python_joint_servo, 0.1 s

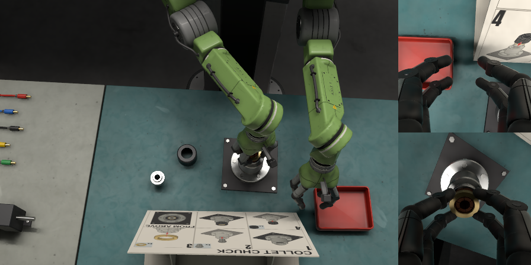R joints -41 -3 64 43 132 131 -134, 426 106 977, 0 0 -100, 61 -79 0, 23, tips 19 -20 146, 18 20 146, -18 19 146, -18 -19 146. L joints 10 -32 78 56 31 -99 121, 524 276 969, 33 5 -94, 19 -98 1, 36, tips 18 26 147, 18 -26 147, -18 -26 147, -18 26 146. Torso joints 824. Base. Camera 858 82 2175, -36 -10 -93, -19 98 -3
right.servo_j([-0.723, -0.058, 1.118, 0.752, 2.308, 2.285, -2.341])
right.gripper.move(0.023)
right.move_thumb(0.019, -0.020, 0.146)
right.move_index(0.018, 0.020, 0.146)
right.move_middle(-0.018, 0.019, 0.146)
right.move_ring(-0.018, -0.019, 0.146)
left.servo_j([0.177, -0.550, 1.358, 0.979, 0.536, -1.729, 2.117])
left.gripper.move(0.036)
left.move_thumb(0.018, 0.026, 0.147)
left.move_index(0.018, -0.026, 0.147)
left.move_middle(-0.018, -0.026, 0.147)
left.move_ring(-0.018, 0.026, 0.146)
torso.move(0.824)
base.move(0.000, 0.000, 0.000)

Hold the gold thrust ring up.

right.servo_j([-0.724, -0.057, 1.120, 0.751, 2.305, 2.288, -2.342])
right.gripper.move(0.008)
right.move_thumb(0.018, -0.012, 0.143)
right.move_index(0.018, 0.006, 0.141)
right.move_middle(-0.018, 0.007, 0.142)
right.move_ring(-0.018, -0.006, 0.142)
left.move_ring(-0.018, 0.026, 0.147)
